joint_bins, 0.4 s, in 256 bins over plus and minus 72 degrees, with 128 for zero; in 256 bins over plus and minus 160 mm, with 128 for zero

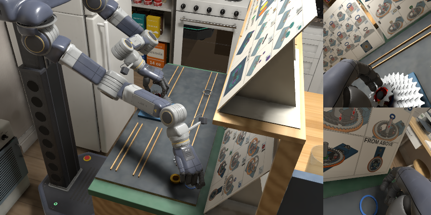R joints -12 54 49 50 -53 -58 26, 673 -342 34, 0 0 -100, 71 -70 0, 31, tips 16 15 108, 16 79 108, 6 44 74, -10 40 66, -21 39 60. L joints 14 46 -84 109 1 -106 80, 432 7 104, 14 4 -99, -98 -15 -14, 33, tips 15 -24 123, 24 -73 125, 6 -71 124, -10 -43 56, -22 -42 51. Torso joints 663. Base. Camera 780 -1077 899, -23 76 -61, 95 30 3

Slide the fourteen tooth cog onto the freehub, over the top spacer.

128 128 128 128 128 128 128 82 128 128 128 128 128 128 128 128 128 128 128 128 128 128 128 128 128 128 128 128 128 128 146 128 136 129 128 122 128 128 122 129 128 130 133 128 130 132 128 128 128 128
